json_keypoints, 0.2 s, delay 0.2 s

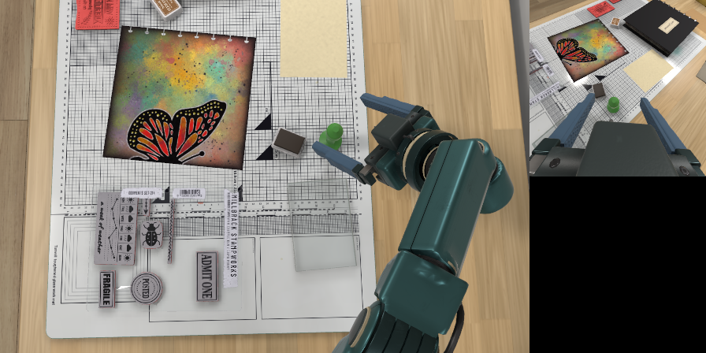R 347 216 855, 2 64 -77, 100 -2 1, 80. Camera 130 156 1593, 13 12 -98, 69 -72 0
{"arm": {"points": [345.5, 139.2, 946.6, 297.5, 217.2, 854.3, 397.5, 215.5, 855.1]}}

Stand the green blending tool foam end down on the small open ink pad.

{"arm": {"points": [340.9, 137.3, 944.7, 291.2, 214.3, 852.5, 391.2, 214.4, 852.9]}}
